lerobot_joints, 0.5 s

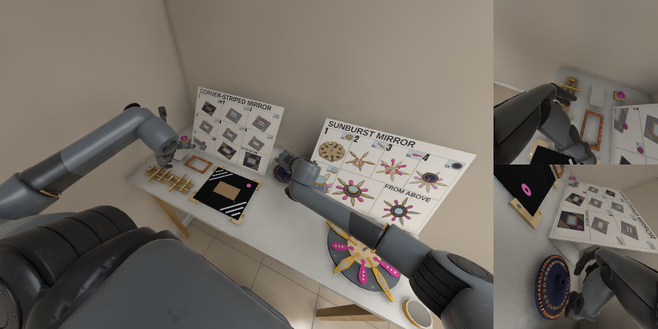R joints 59 16 -80 74 11 -35 22, 638 157 47, 58 -8 -81, 30 95 12, 19, tips 18 22 107, 26 71 109, 6 44 75, -13 40 66. L joints -41 63 40 127 -135 88 -28, 375 510 164, 70 7 -71, 53 -72 45, 96, tips 17 13 122, 29 -106 123, 6 -107 125, -18 -107 121. Torso joints 639. Base. Camera 117 43 612, 57 36 -74, 54 -84 0
{"right_j1.pos": 58.8, "right_j2.pos": 16.1, "right_j3.pos": -80.2, "right_j4.pos": 73.8, "right_j5.pos": 11.4, "right_j6.pos": -35.3, "right_j7.pos": 21.6, "right_grip.pos": 19, "right_thumb_x.pos": 17.5, "right_thumb_y.pos": 22.3, "right_thumb_z.pos": 107.4, "right_index_x.pos": 26.1, "right_index_y.pos": 70.7, "right_index_z.pos": 109.0, "right_middle_x.pos": 5.6, "right_middle_y.pos": 44.0, "right_middle_z.pos": 74.9, "right_ring_x.pos": -13.1, "right_ring_y.pos": 40.1, "right_ring_z.pos": 66.3, "left_j1.pos": -41.3, "left_j2.pos": 63.1, "left_j3.pos": 40.3, "left_j4.pos": 127.4, "left_j5.pos": -135.1, "left_j6.pos": 87.8, "left_j7.pos": -27.6, "left_grip.pos": 100, "left_thumb_x.pos": 16.9, "left_thumb_y.pos": 12.7, "left_thumb_z.pos": 122.0, "left_index_x.pos": 29.1, "left_index_y.pos": -106.0, "left_index_z.pos": 123.5, "left_middle_x.pos": 5.6, "left_middle_y.pos": -106.9, "left_middle_z.pos": 124.6, "left_ring_x.pos": -18.0, "left_ring_y.pos": -107.0, "left_ring_z.pos": 121.0, "t1.pos": 638.8, "forward.pos": 0.0, "left.pos": 0.0, "turn_left.pos": 0.0}

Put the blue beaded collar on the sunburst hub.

{"right_j1.pos": 57.4, "right_j2.pos": 14.9, "right_j3.pos": -81.5, "right_j4.pos": 71.2, "right_j5.pos": 8.2, "right_j6.pos": -33.7, "right_j7.pos": 23.7, "right_grip.pos": 26, "right_thumb_x.pos": 17.5, "right_thumb_y.pos": 17.4, "right_thumb_z.pos": 107.4, "right_index_x.pos": 26.6, "right_index_y.pos": 74.1, "right_index_z.pos": 109.0, "right_middle_x.pos": 5.6, "right_middle_y.pos": 44.0, "right_middle_z.pos": 75.0, "right_ring_x.pos": -13.1, "right_ring_y.pos": 40.0, "right_ring_z.pos": 66.4, "left_j1.pos": -41.3, "left_j2.pos": 63.1, "left_j3.pos": 40.3, "left_j4.pos": 127.4, "left_j5.pos": -135.1, "left_j6.pos": 87.9, "left_j7.pos": -27.6, "left_grip.pos": 100, "left_thumb_x.pos": 16.8, "left_thumb_y.pos": 12.6, "left_thumb_z.pos": 122.0, "left_index_x.pos": 29.1, "left_index_y.pos": -105.9, "left_index_z.pos": 123.5, "left_middle_x.pos": 5.6, "left_middle_y.pos": -106.9, "left_middle_z.pos": 124.6, "left_ring_x.pos": -18.0, "left_ring_y.pos": -107.0, "left_ring_z.pos": 121.0, "t1.pos": 638.7, "forward.pos": 0.0, "left.pos": -0.1, "turn_left.pos": 0.0}
